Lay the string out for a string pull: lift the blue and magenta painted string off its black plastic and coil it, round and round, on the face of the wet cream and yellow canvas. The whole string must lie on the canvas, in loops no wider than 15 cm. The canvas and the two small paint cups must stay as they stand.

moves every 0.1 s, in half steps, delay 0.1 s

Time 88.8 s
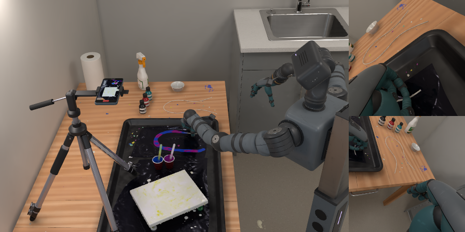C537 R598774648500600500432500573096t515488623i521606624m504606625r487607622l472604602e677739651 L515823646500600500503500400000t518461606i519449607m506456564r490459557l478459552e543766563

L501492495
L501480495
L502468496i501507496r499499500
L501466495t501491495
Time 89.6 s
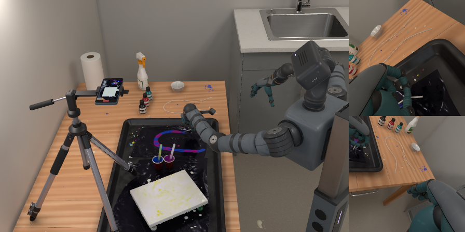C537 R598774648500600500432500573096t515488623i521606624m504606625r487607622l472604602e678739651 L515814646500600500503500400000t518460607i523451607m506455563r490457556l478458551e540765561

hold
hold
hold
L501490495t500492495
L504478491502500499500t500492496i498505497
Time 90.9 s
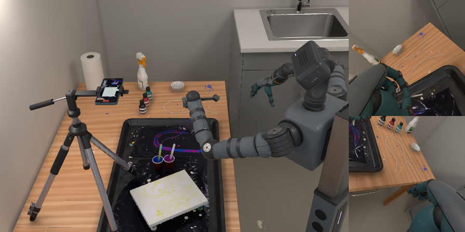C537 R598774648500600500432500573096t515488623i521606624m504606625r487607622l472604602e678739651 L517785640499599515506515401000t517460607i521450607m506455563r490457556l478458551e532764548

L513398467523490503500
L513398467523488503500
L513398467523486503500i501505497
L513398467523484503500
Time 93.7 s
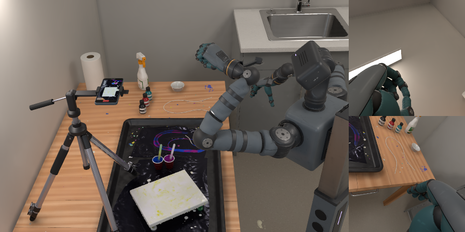C537 R597774648500600500432500573096t515488623i521606624m504606625r487607622l472604602e677738651 L521677570436554555541584465000t517460606i520449607m507456568r490459560l479460554e524721512

L476500409500484500500
L473500413499484498500
L472500419499484498500
L474498427498486501500
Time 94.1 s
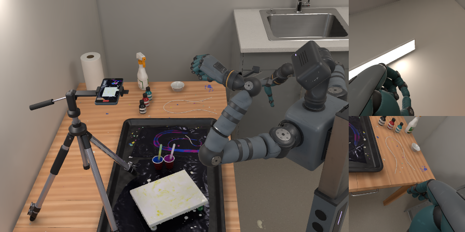C537 R597774648500600500432500573096t515488623i521606624m504606625r487607622l472604602e677738651 L515677552431554548545584470000t517460606i520448607m507456568r490459560l479459554e528725497

L477498435498486501500t500498499
L479500442500486500500
L483500452501488502500
L483500461500490500500t501498499
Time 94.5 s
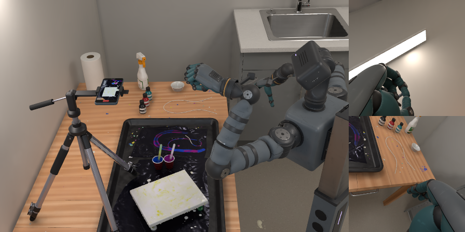C537 R597774648500600500432500573096t515488623i521606624m504606625r487607622l472604602e677738651 L508677534426555539549584475000t517460606i520448607m507456568r490459560l479460554e533729487

L488498468500492500500
L490498476
L494500483500498500500
L497498488500498500500
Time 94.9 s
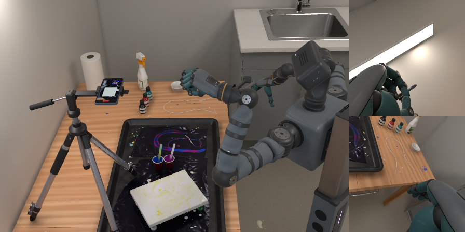C537 R597774648500600500432500573096t515488623i521606624m504606625r487607622l472604602e677738651 L505677527423554534550584478000t517460606i520448607m507456568r490459560l479460554e538730480

L499498494
L501500497
Li500502500
hold
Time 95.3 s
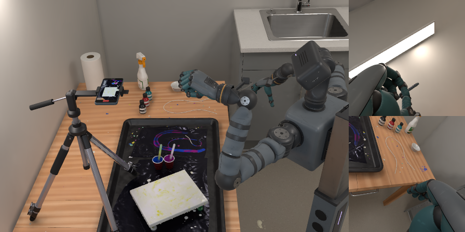C537 R597774648500600500432500573096t515488623i521606624m504606625r487607622l472604602e677738651 L504677525423555534550584478000t517460606i520448607m507456568r490459560l479460554e540731478

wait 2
Li500501499
L504498500
L505498501
hold
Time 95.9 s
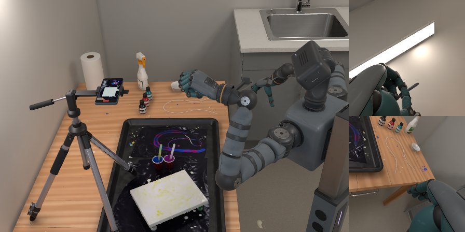C537 R597774648500600500432500573096t515488623i521606624m504606625r487607622l472604602e677738651 L504677525423555534550584478000t517460606i520449607m507456568r490459560l479460554e540731478

hold
hold
L504508507497502499500t500499499i500500499m500500501r500500501l500500501
L503520517495504496500t501503500i500495500m500500502r500500502l500500502e512504488
L505532527494508494500t500507501i499491501m500500505r500502504l500500503e518504480
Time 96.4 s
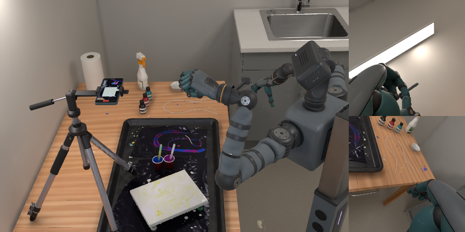C537 R597774648500600500432500573096t515488623i521606624m504606625r487607622l472604602e677738651 L504678526424555534550583477000t517460606i519448607m507456568r490459560l479460555e540731477

L505544539490512492500t501508500i499490501m500500505l500500502
L506558548487514489500m500500504r500501503l500500502
L506570560486516488500t500503500i499497500r500500502
L509576565485518486500
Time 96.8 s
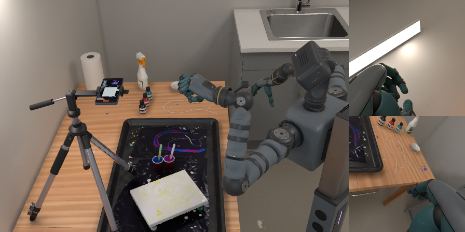C537 R597774648500600500432500573096t515488623i521606624m504606625r487607622l472604602e677739651 L504688534430562535553578467005t518467606i519438608m507456573r490460564l478460557e545732473

L510578567483518487500t500500501l500501501
L510580567483518487500
L510582564482520485500t500499500
L510582564484520484500l501501501
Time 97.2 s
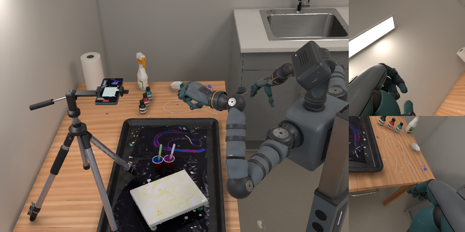C537 R597774648500600500432500573096t515488623i521606624m504606625r487607622l472604602e677739651 L506706549442574535555567451006t518468607i518438608m507456574r490460566l478460559e547732471

L513582564485518486500
L513582564483518487500
L513582564483518487500
L514584562485518486500
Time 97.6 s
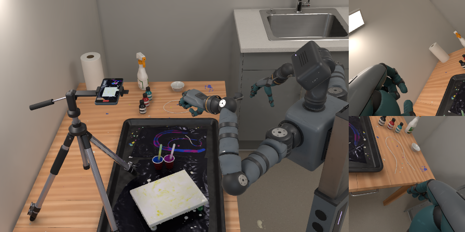C537 R597774648500600500432500573096t515488623i521606624m504606625r487607622l472604602e677739651 L509725564456584532554553434005t518468606i518438608m507456574r490460566l479461560e543732474

L515584559485518486500
L515584559482520485500
L513586560482520485500
L513588557483518487500
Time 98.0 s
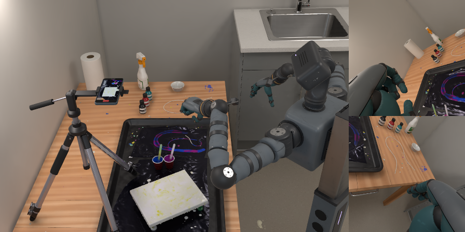C537 R597774648500600500432500573096t515488623i521606624m504606625r487607622l472604602e677739651 L512745578470592525548537421005t518468606i518438608m507456574r490460566l479461560e535734483

L514588555483518487500e466522553
L514588555482520485500
L513590553482520485500
L514594550482520485500
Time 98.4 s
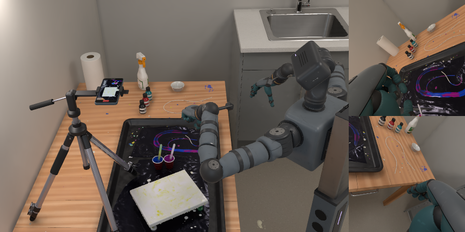C537 R597774648500600500432500573096t515488623i521606624m504606625r487607622l472604602e677739651 L515765590484598515539520410005t518468606i518438608m507456574r490460566l479461560e527739496

L514594547484520484500
L514596543485518486500
L512596539488514491500
L511596533
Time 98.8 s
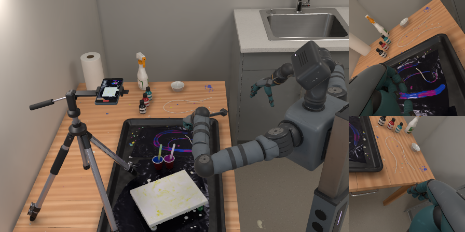C537 R597774648500600500432500573096t515488623i521606624m504606625r487607622l472604602e677739651 L518785600497600504528505404005t518468606i518438608m507456574r490460566l479461560e524747509

L508592525
L508578516
L504564511
L501546506500500500500
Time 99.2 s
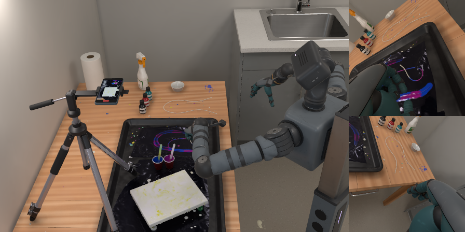C537 R597774648500600500432500573096t515488623i521606624m504606625r487607622l472604602e677739651 L520808607500600500523500403005t518468606i518438608m507456574r490460566l479461560e524756516

L502530503e502508511
L502514499
hold
hold
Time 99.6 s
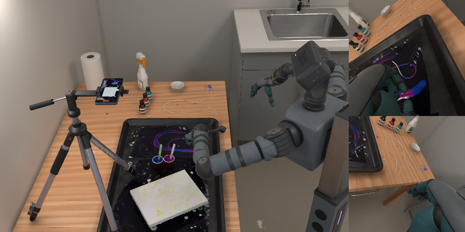C537 R597774648500600500432500573096t515488623i521606624m504606625r487607622l472604602e677739651 L520815608500600499523499403005t518468606i518438608m507456574r490460566l479461560e525759518

hold
L502500499
hold
L501502502502502499500
L499506503502504499500
L498506504500506500500
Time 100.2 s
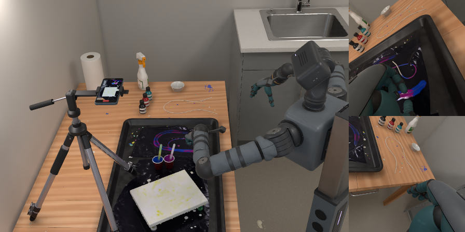C537 R597774648500600500432500573096t515488623i521606624m504606625r487607622l472604602e677739651 L520816608500600500523500403005t518468606i518438608m507456574r490460566l479461560e525759518

L499506505501506502500
L500506504501506502500
L499508503500506500500
L498506504502506499500
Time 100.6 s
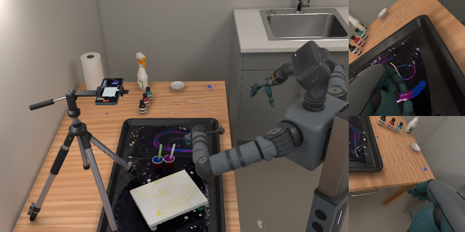C537 R597774648500600500432500573096t515488623i521606624m504606625r487607622l472604602e677739651 L519817609500600500518500402005t518468606i518438608m507456574r490460566l479461560e525759519

L498506504
L499508503500502500500
L502506503
L502506503
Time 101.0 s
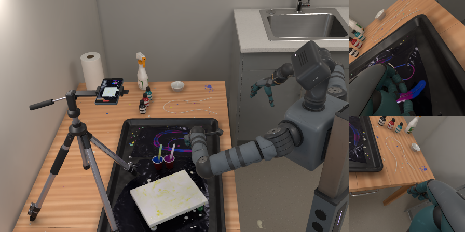C537 R597774648500600500432500573096t515488623i521606624m504606625r487607622l472604602e677739651 L519819611500600500515500401005t518468606i518438608m507456574r490460566l479461560e525760521

L501508502
L501508502
L500506504
L500506504
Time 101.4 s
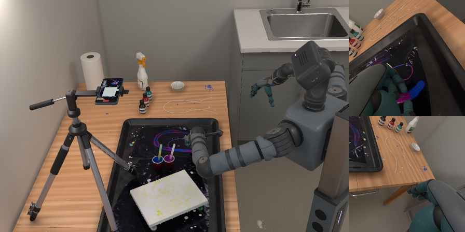C537 R597774648500600500432500573096t515488623i521606624m504606625r487607622l472604602e677739651 L519821612500600501515500401005t518468606i518438608m507456574r490460566l479461560e526761522

L501508502
L501508502
L501506502
L501508502i500501500
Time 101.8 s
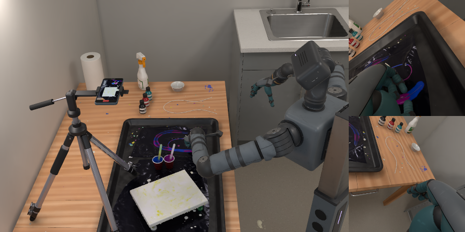C537 R597774648500600500432500573096t515488623i521606624m504606625r487607622l472604602e677739651 L519823613500600501515501401005t518468606i518438608m507456574r490460566l479461560e526762523

L501510502t500499500i500501500
L502500496t500497499i500503499m500500498r500499498l500499498
Lt500496499i500503499m500500497r500500497l501500497
Lm500500497
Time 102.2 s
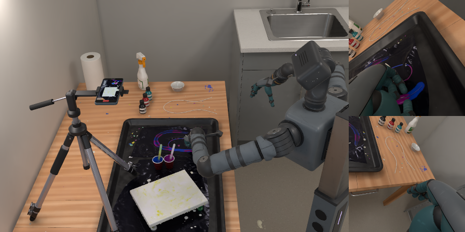C537 R598774648500600500432500573096t515488623i521606624m504606625r487607622l472604602e677739651 L519823613500600501515501401003t518466606i518440607m507456574r490460566l479461559e526762523

L501498497t500497499i500502500m500500497r500500497l501500497
Li500502500m500500497r500500497
Lm500500497l500500498
L501500497t500505502i499496502m499500505r500500502l500501503
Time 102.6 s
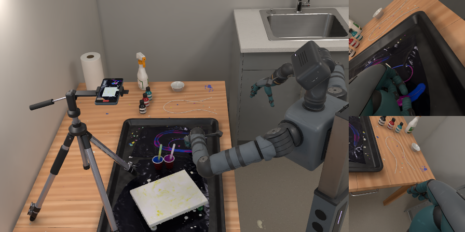C537 R597774648500600500432500573096t515488623i521606624m504606625r487607622l472604602e677739651 L519823613500600500515500401000t518462604i519443606m507456569r490460562l479461556e526762523

L501504497l500501503
hold
Lr500500502l500500501
L502506499i500497502r500500502l500500501
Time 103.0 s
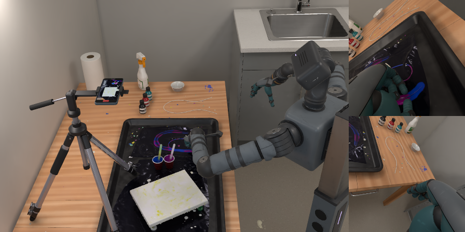C537 R598774648500600500432500573096t515488623i521606624m504606625r487607622l472604602e677739651 L518823613500600501515501401003t518466606i518440607m506457574r490460564l479462558e526762523

hold
Lt500502501i499497502l500499501
L502506496i499496502
Lt500497501i500502502
Li500504501
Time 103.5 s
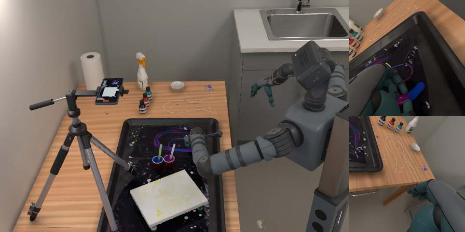C537 R598774648500600500432500573096t515488623i521606624m504606625r487607622l472604602e677739651 L518823613500600501515501401003t518467606i518440607m506456574r490460566l478461559e526762523

hold
Lt500497500i500505500
Li501504501
Li501504501
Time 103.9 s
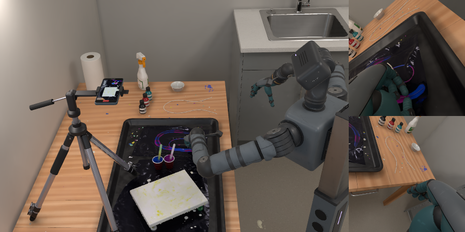C537 R598774648500600500432500573096t515488623i521606624m504606625r487607622l472604602e677739651 L518823613500600501515501401000t518463606i519445607m506457574r490460566l478461559e526762523

Lt500498500i501504500
Lt500497500i500504500
Lt500496500i500504500
Li499499501
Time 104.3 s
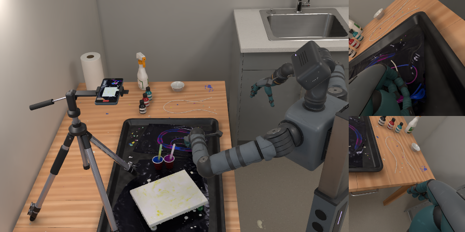C537 R598774648500600500432500573096t515488623i521606624m504606625r487607622l472604602e677739651 L518823613500600501515501401000t518461607i520449607m506456574r490460566l478461559e526762523

Lt500498499i500502499
Lt500495497i501505497m500500497r500499498l500500498
Lt501492495i502508495r500500497l501500497
Lm500500497
Lm500500497r500500497l501499497
Lm500500497r500500497
Lm500500497l500500498
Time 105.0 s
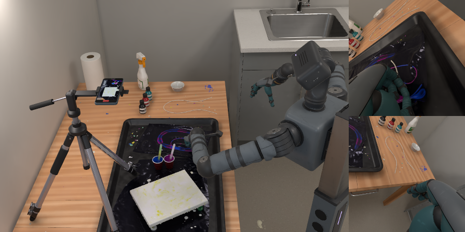C537 R598774648500600500432500573096t515488623i521606624m504606625r487607622l472604602e677739651 L518823613500600501515501401000t518460606i519449607m506456571r490460562l479461556e526762523

Lm500500497r500500497l500500498
Lm500500497l500500498
Lm500500497r500499497l500499498
Lm500500497l500499498
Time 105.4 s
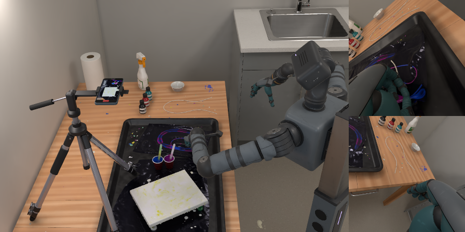C537 R598774648500600500432500573096t515488623i521606624m504606625r487607622l472604602e677739651 L518823613500600501515501401000t518460606i519449607m506456566r490460559l479460553e526762523

Lm500500497
L502504496m500499498r499499499
L502500496l500499499
L502492496r499499499
